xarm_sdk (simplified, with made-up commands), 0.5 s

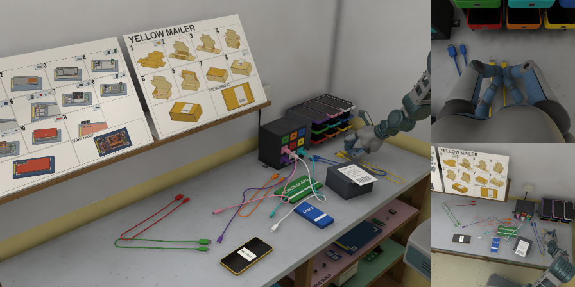R 689 -144 33, 68 13 -72, -37 -79 -49, 4, tips 0 -12 154, 10 0 153, 0 11 153, -10 0 153. Base. Camera -368 1014 854, 78 -41 -47, -47 -88 -1
arm.set_servo_cartesian([688.5, -144.4, 32.9, -145.9, -29.2, -43.3])
arm.set_gripper_position(21)
arm.move_thumb(0.0, -12.0, 153.9)
arm.move_index(10.4, 0.0, 153.0)
arm.move_middle(0.0, 10.9, 153.3)
arm.move_ring(-10.3, 0.0, 153.3)
base.move(0.0, 0.0, 0.0)

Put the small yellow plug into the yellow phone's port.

arm.set_servo_cartesian([701.4, -142.9, 16.8, -145.8, -29.3, -43.4])
arm.set_gripper_position(77)
arm.move_thumb(0.0, -15.7, 156.4)
arm.move_index(14.4, 0.0, 155.7)
arm.move_middle(0.0, 14.5, 155.6)
arm.move_ring(-13.7, 0.0, 155.5)
